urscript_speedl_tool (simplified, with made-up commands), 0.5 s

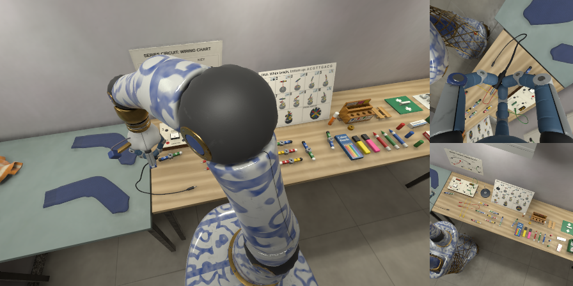R -197 527 333, -1 100 -6, -37 6 93, 8, tips 0 -15 133, 9 5 130, -8 8 132. Base. Head -14 53. Camera 813, 0 80 60, 100 0 0

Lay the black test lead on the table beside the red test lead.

speedl(in_tool([0.019, 0.120, 0.237, -0.06, -0.04, 0.00]), a=5)
rq_move(255)
set_thumb([0.000, 0.000, 0.000])
set_index([0.000, 0.000, 0.000])
set_middle([0.000, 0.000, 0.000])
set_base([0.000, 0.000, 0.000])
set_head([0.00, 0.00])
